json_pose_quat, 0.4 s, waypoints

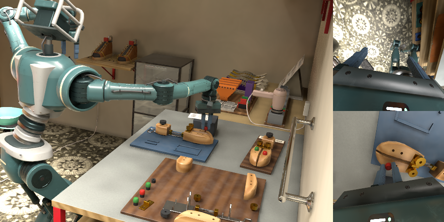R 589 -425 85, 0 -1 -100, -83 56 0, 18. L 301 289 316, 0 0 -100, 0 -100 0, 110. Base. Camera -756 -1481 728, 68 66 -32, 72 -69 7
{"right": {"position": [0.589, -0.425, 0.085], "rotation": [0.002, 0.469, -0.883, 0.002], "gripper": 0.018}, "left": {"position": [0.301, 0.289, 0.316], "rotation": [0.000, 1.000, 0.000, 0.000], "gripper": 0.110}, "base": [0.000, 0.000, 0.000]}

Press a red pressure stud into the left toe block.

{"right": {"position": [0.589, -0.425, 0.062], "gripper": 0.008}, "left": {"position": [0.301, 0.288, 0.316]}}
